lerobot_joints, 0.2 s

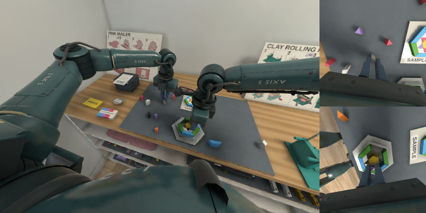R joints 109 18 -109 107 -76 73 -6, 385 -18 65, 0 0 -100, 100 1 0, 13. L joints 95 30 -100 82 -85 84 41, 528 144 46, 0 0 -100, -20 -98 0, 15. Torso joints 307. Base. Camera 107 27 418, 67 23 -70, 33 -95 0
{"right_j1.pos": 109.2, "right_j2.pos": 17.5, "right_j3.pos": -108.6, "right_j4.pos": 107.1, "right_j5.pos": -75.7, "right_j6.pos": 72.9, "right_j7.pos": -6.0, "right_grip.pos": 11, "left_j1.pos": 95.3, "left_j2.pos": 29.8, "left_j3.pos": -99.6, "left_j4.pos": 82.4, "left_j5.pos": -84.6, "left_j6.pos": 83.6, "left_j7.pos": 40.6, "left_grip.pos": 14, "t1.pos": 307.3, "forward.pos": 0.0, "left.pos": 0.0, "turn_left.pos": 0.0}

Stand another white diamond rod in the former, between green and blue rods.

{"right_j1.pos": 108.9, "right_j2.pos": 17.4, "right_j3.pos": -108.9, "right_j4.pos": 107.1, "right_j5.pos": -76.1, "right_j6.pos": 72.6, "right_j7.pos": -5.8, "right_grip.pos": 10, "left_j1.pos": 95.4, "left_j2.pos": 29.8, "left_j3.pos": -99.6, "left_j4.pos": 82.4, "left_j5.pos": -84.5, "left_j6.pos": 83.6, "left_j7.pos": 40.6, "left_grip.pos": 10, "t1.pos": 307.3, "forward.pos": 0.0, "left.pos": 0.0, "turn_left.pos": 0.0}
